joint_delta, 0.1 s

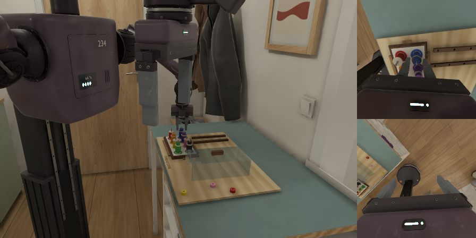R joints -31 147 51 99 -84 45 141, 465 -212 451, 0 0 -100, 0 -100 0, 110. L joints 75 119 -111 107 -55 -2 10, 167 566 82, 0 0 -100, 91 42 0, 33. Torso joints 833. Base. Camera 623 -545 559, -37 87 -34, 92 40 1

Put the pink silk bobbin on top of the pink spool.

R500499500500500500500500 L491531552532461505506500 B500500500
